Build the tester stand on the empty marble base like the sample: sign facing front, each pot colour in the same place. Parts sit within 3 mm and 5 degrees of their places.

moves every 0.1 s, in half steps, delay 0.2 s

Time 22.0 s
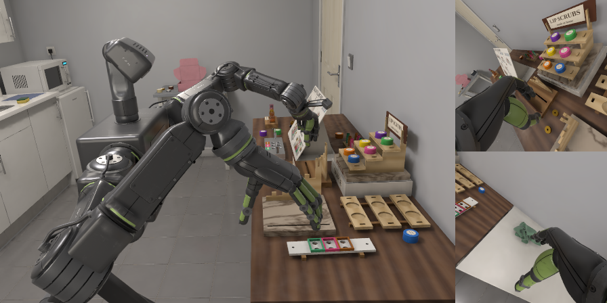C520 R516577390500600500600500492096t515488623i521606624m504606625r487607622l472604602e439575363 L568603564505600508443509418036t515479624i524428626m507427625r490460566l478461560e497549597

L521498550500536498500
L521500550500536498500
L521504548500534498500
L521508548498534500500
L521512548498536500500e471518529
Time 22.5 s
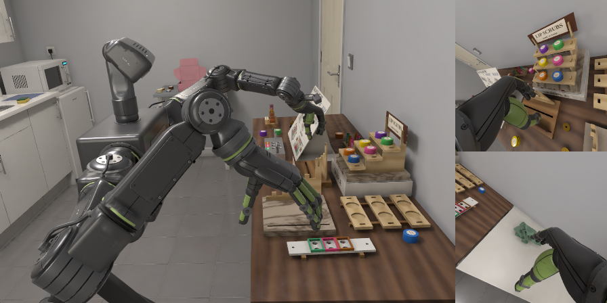C520 R516577390500600500600500492096t515488623i521606624m504606625r487607622l472604602e439575363 L575603577508600506419510442036t515479624i524428626m507427625r490460566l478461560e488554609

L519516546500536498500e475518525
L519520544500536498500e480522522
L517526542500536498500e486524518
L515534538500536498500
L511538532500536498500
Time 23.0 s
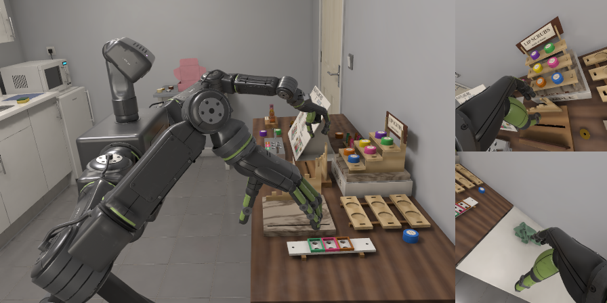C520 R516577390500600500600500492096t515488623i521606624m504606625r487607622l472604602e439575363 L581607590509600502405510472036t515479624i524428626m507427625r490460566l478461560e482560615

L509546528500534498500
L508554522500532498500
L506556514500524498500
L502548508500514498500
L498530502
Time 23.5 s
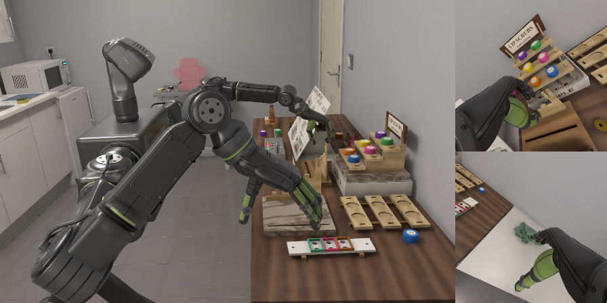C520 R516577390500600500600500492096t515488623i521606624m504606625r487607622l472604602e439575363 L584621597510599499401510503036t515479624i524428626m507427625r490460566l478461560e481568617

L498512500
hold
L498498500
hold
hold
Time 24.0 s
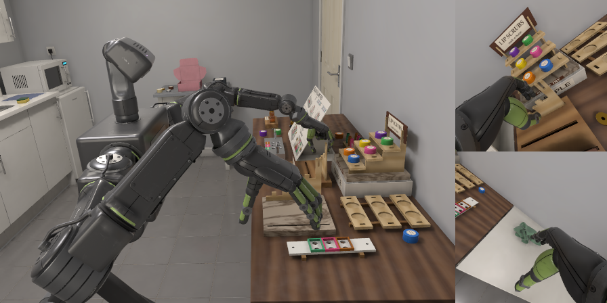C520 R516577390500600500600500492096t515488623i521606624m504606625r487607622l472604602e439575363 L585626598511599499401511506036t515479624i524428626m507427625r490460566l478461560e482570617

hold
L498496498
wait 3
L500516498500502500500t500495500i500506500m499505500
L502536498502504500500
L504548498t500495500i500506500m500505500e516510490
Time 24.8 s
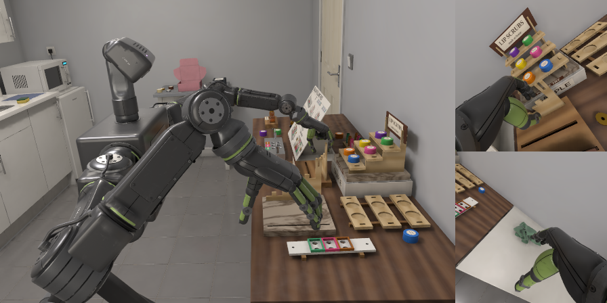C520 R516577390500600500600500492096t515488623i521606624m504606625r487607622l472604602e439575363 L585627597511599499401511507034t515478624i524429626m507428625r490460566l478461560e482570617

L504548500t500496500i500506500m500505500
L502540500t500496500i500506500m500505500
L500532500t500496500i500506500m500505500
L500514500t500496500i500506500m500505500
Lt500496500i500506500m500505500
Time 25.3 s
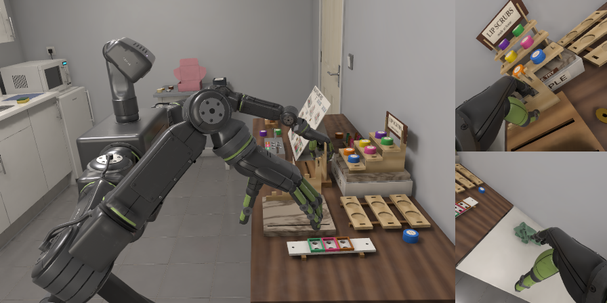C520 R516577390500600500600500492096t515488623i521606624m504606625r487607622l472604602e439575363 L586640597511599499401511508017t515471624i524439626m506437625r490460566l478461560e485573615

Lt500495500i500506500m500505500
L498498500t500495500i500507500m500505500
Lt500495500m500505500
Lt500495500i500501499m500505500
Lt499500500i499501499m500505500
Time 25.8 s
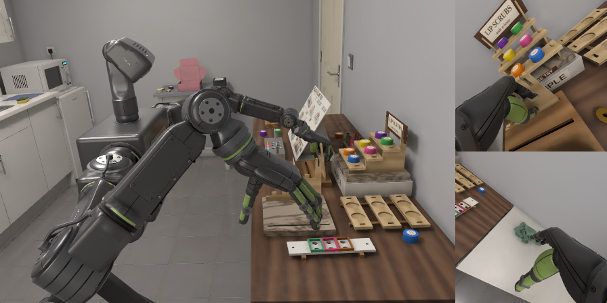C520 R516577390500600500600500492096t515488623i521606624m504606625r487607622l472604602e439575363 L586640597511599499401511508004t515465625i525446627m506444625r490460566l478461560e485574615

Lt500493498i498507498m500502499l500500499
Lt501486495i498510497m500504497r500500497l501500498
Lt502480492i498511496m499506496l501500497
Lr500500497
Lr500500497l501500497
L498494500r500500497
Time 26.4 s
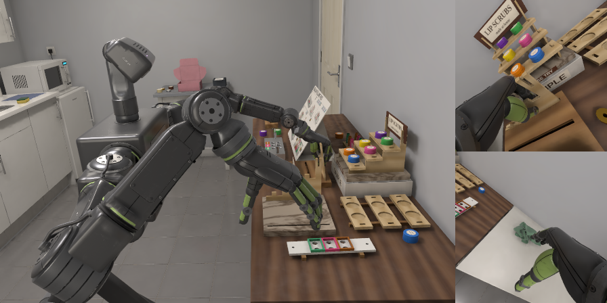C520 R516577390500600500600500492096t515488623i521606624m504606625r487607622l472604602e439575363 L586640597511599499401511508001t515464624i525448626m506447625r490460563l479461557e485574615

L498478500i496511496r500500497l500499498
L498458500r500500497l500500498
L498442500
L498430498500498500500r500499498l500499498
L496414490498490502500e494464500
